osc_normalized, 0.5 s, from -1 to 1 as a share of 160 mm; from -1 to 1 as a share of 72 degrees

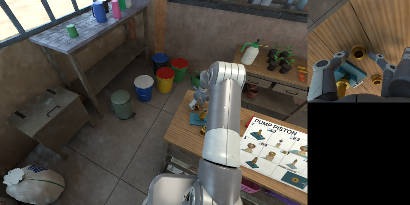R 714 -120 875, 0 0 -100, 56 -83 0, 57, tips 0 -41 176, 30 125 157, 0 39 178, -30 125 157. Base. Head 4 50. Camera 17 162 1723, 64 4 -77, 7 -100 0

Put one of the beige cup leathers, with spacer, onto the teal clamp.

[0.001, 0.000, -0.065, 0.001, -0.003, 0.006, 0.27, 0.000, 0.014, 0.000, 0.000, 0.000, 0.000, 0.000, -0.015, 0.000, 0.000, 0.000, 0.000, 0.000, 0.000, 0.000, 0.000, 0.000]
